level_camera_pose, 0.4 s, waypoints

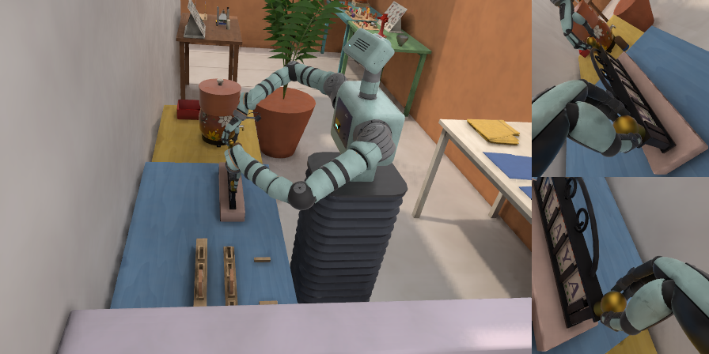R -74 940 1673, 1 100 1, -76 1 -65, 23, tips 12 21 104, 18 57 105, 3 56 104. L -37 941 1353, 1 100 -1, 19 -1 -98, 22, tips 15 -22 104, 18 -56 105, 4 -57 105. Base. Camera 1113, 5 55 83, 100 -9 0
R482735668501600501424501435023t500500500i500500500m500500500 L491735588501600499519499402022t500500500i500500500m500500500 B500500500

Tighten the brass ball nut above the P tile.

R481735668501600500400501506008t503519494i499486496m500496498 L490735589500600499445500417008t499481494i499512496m500507498
